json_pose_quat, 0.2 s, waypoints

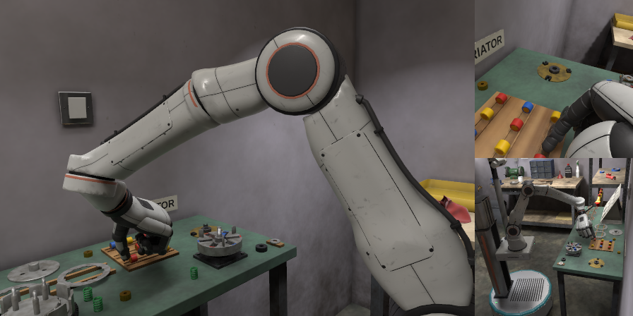R 697 -88 37, 41 -10 -91, -27 -96 -2, 8, tips 30 46 177, 30 88 178, 9 62 105, -14 56 94, -30 54 88. Camera 66 444 370, 53 -84 -14, -85 -53 -3
{"arm": {"position": [0.697, -0.088, 0.037], "rotation": [0.021, 0.967, -0.134, 0.217], "gripper": 0.008, "thumb": [0.030, 0.046, 0.177], "index": [0.030, 0.088, 0.178], "middle": [0.009, 0.062, 0.105], "ring": [-0.014, 0.056, 0.094], "little": [-0.030, 0.054, 0.088]}}

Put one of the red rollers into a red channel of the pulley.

{"arm": {"position": [0.701, -0.090, 0.031], "rotation": [0.021, 0.967, -0.133, 0.218], "index": [0.030, 0.087, 0.178], "middle": [0.008, 0.061, 0.106], "little": [-0.029, 0.054, 0.088]}}
